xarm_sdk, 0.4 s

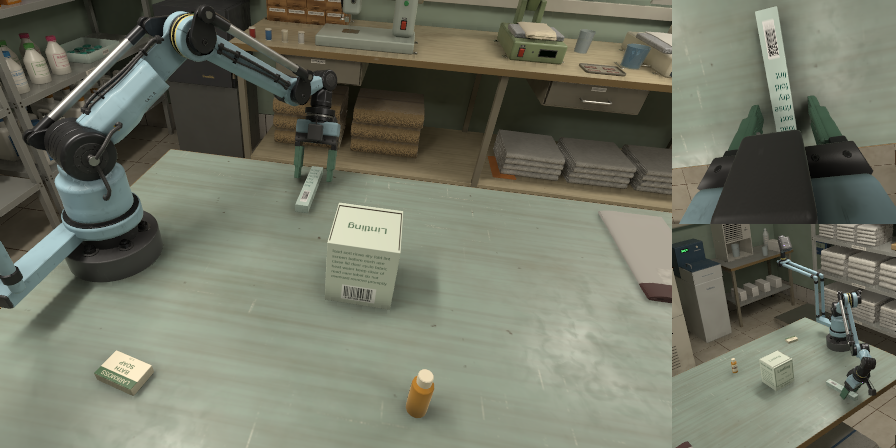R 299 329 880, 1 -46 -89, -100 0 -1, 65. Camera 469 -513 1386, -10 79 -60, 99 17 5
arm.set_servo_cartesian([299.0, 328.5, 880.3, -179.6, -27.5, -90.1])
arm.set_gripper_position(590)

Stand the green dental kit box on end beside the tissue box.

arm.set_servo_cartesian([298.7, 328.8, 879.1, -179.6, -27.4, -90.1])
arm.set_gripper_position(186)
